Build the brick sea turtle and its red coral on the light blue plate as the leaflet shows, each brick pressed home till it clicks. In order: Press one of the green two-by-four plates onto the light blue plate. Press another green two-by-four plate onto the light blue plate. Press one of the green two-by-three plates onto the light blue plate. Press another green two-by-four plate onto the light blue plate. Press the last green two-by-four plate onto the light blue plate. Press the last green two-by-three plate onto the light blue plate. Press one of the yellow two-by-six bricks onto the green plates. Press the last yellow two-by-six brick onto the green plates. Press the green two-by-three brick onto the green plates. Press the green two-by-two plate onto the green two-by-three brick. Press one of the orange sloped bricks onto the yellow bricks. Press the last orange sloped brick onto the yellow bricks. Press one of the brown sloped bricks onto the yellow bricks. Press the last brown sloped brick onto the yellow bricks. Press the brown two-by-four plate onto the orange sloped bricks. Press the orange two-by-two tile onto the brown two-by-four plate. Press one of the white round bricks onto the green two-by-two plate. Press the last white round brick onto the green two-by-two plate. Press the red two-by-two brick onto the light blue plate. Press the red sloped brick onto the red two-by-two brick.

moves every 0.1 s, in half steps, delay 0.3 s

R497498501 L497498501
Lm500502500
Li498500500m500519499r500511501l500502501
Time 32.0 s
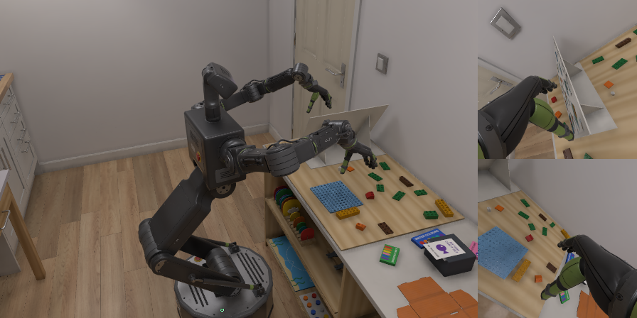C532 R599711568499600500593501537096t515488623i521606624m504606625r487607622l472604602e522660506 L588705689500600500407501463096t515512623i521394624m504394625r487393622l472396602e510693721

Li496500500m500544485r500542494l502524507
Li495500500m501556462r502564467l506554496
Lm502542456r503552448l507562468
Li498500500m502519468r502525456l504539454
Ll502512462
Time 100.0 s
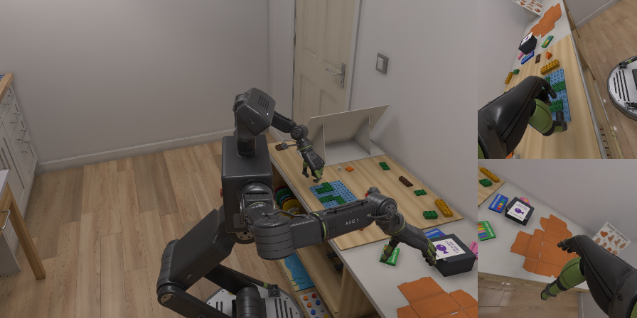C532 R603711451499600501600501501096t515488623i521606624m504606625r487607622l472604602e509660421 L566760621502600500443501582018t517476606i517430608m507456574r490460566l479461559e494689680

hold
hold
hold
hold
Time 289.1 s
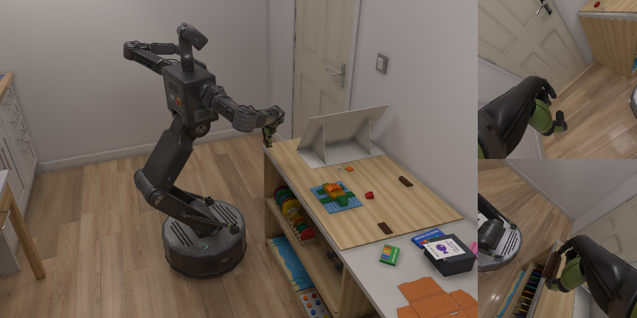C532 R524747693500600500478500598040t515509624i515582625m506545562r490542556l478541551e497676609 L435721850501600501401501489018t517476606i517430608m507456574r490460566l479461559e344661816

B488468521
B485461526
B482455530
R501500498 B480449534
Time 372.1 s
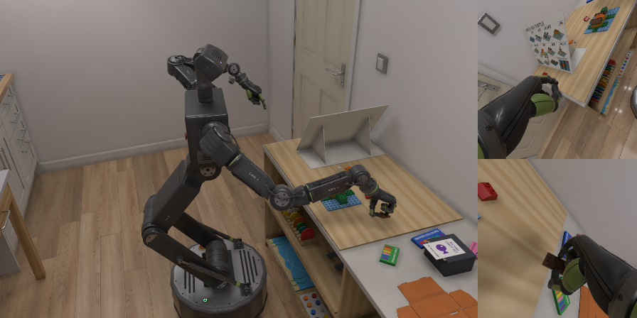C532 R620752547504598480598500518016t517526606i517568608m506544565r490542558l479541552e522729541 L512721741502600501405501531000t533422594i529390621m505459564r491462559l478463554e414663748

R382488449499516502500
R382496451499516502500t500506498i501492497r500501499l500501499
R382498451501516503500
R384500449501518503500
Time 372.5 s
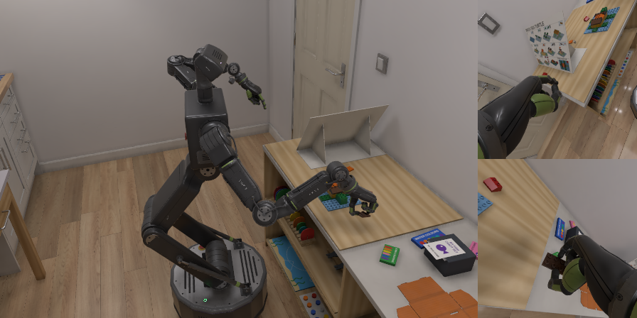C532 R597746537502598480600499508016t517526607i518568608m506545563r490542557l478541552e504734528 L512721740502600501405502531000t533422594i529390621m505459564r491462559l478463554e414663748

R384500449499518502500e397514479
R384500449499516502500e396516494
R384500449501514503500e395516504
R386500450501514503500e398514513
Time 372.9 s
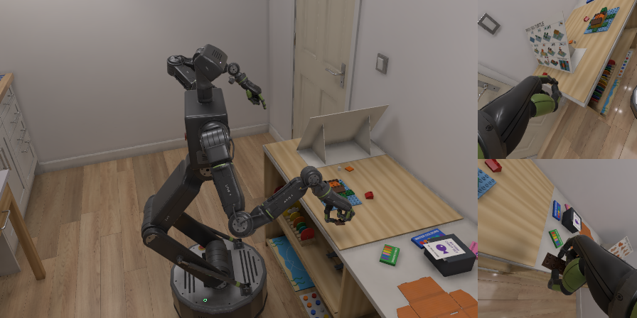C532 R572746527500598479600499496016t517525607i517567608m506545563r490543556l478542551e482737520 L512721740502600501405502531000t533422594i529390621m505459564r491462559l478463554e414663748

R392502452499512502500e404514522
R414512462499510502500
R441520473499506502500
R471516486499504502500t500506498i501494498
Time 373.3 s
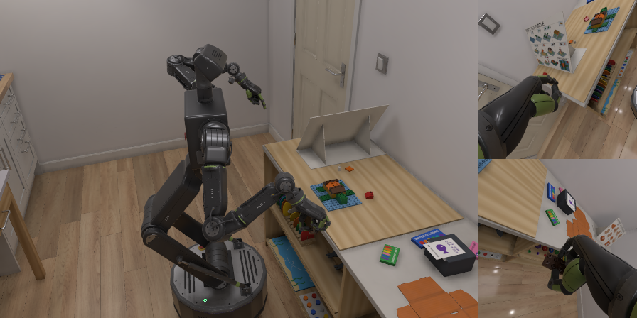C532 R547745517498598480599499485016t517525607i517567608m506545563r490543556l478542551e460741523 L512721740502600501405502531000t533422594i529390621m505459564r491462559l478463554e414663748

Rt500504498i501496498
Rt500503499i501496499m500499502r500499501l501499501
R503500499499500502500m500499503r500499502l501499502
Ri500496499
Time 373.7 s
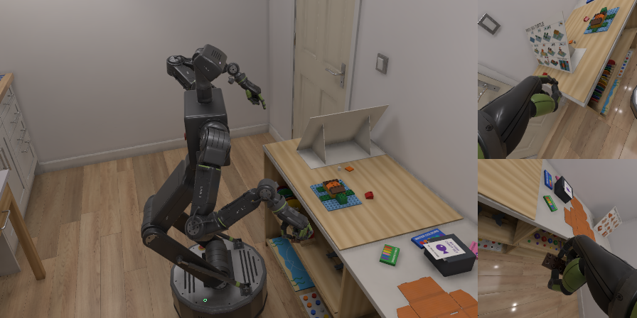C532 R536748512497598480598499482016t517525607i517567608m506545563r490543556l478542551e452742527 L511720740502600501405502531000t533422594i529390621m505459564r491462559l478463554e414663748

Rm500500502r500500502l500499502 B500501505
B501502514
B501503525
B502504535
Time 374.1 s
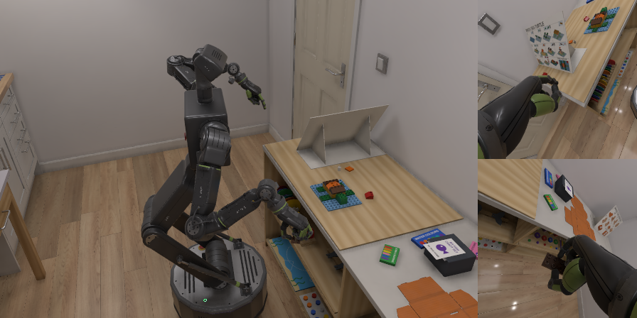C532 R536749512496598479598500482016t517525607i517567608m506544566r490542558l478541553e452742527 L511721740502600501405502531000t533422594i529390621m505459564r491462559l478463554e414663748

B502506545
B502507553
B502508561
B503508567
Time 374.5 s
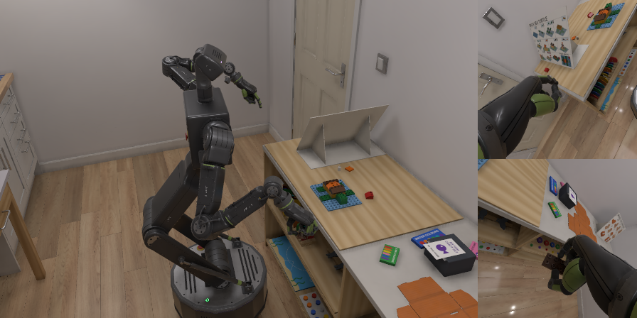C532 R546749521498598479599500490016t517525607i517567608m506544566r490542559l478540554e463742529 L503720746502600501403502523000t533422594i529390621m505459564r491462559l478463554e403663746

B503509573
B503510576
B503510579
B503510581
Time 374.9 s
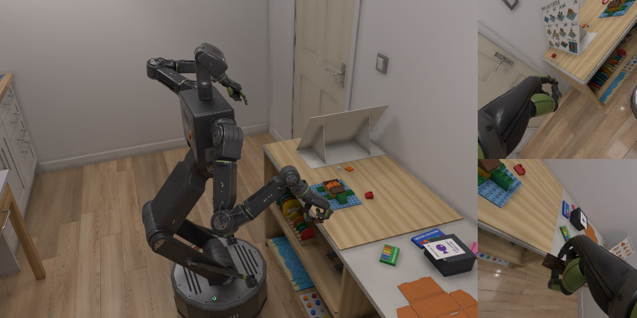C532 R565748544502598479600500509016t517525607i517567608m506544566r490542559l478540554e483742537 L480721757502600501400502504000t533422594i529390621m505459564r491462559l478463554e381663737

B503511581
B503511580
B503510578
B503509574
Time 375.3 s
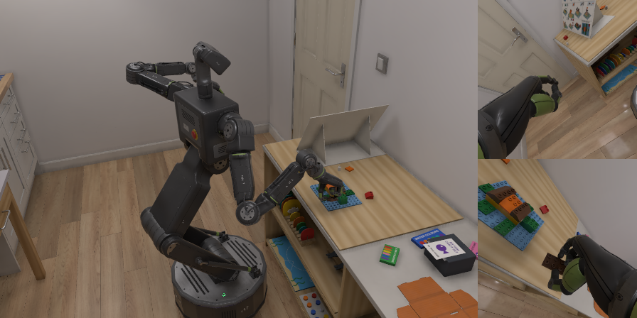C532 R583749577507598480595500532016t517525607i517567608m506544566r490542559l478540554e505742551 L450721764501600501402502480000t533422594i529390621m505459564r491462559l478463554e358663722

B503509569
B502508562
B502507555
B502506547
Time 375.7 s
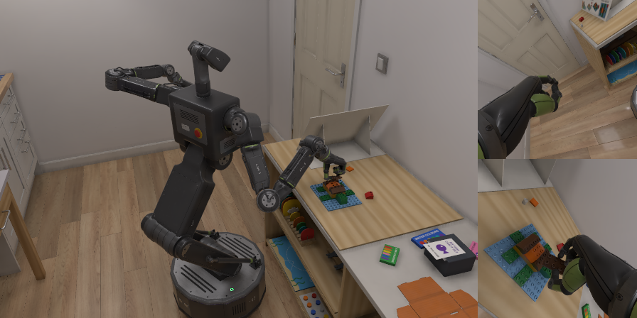C532 R592748612511598482585500553016t517525607i517567608m506544566r490542559l478540554e521742569 L420721764501600502409502459000t533422594i529390621m505459564r491462559l478463554e341663702

B502505538
B501503529
B501502518
B501501508
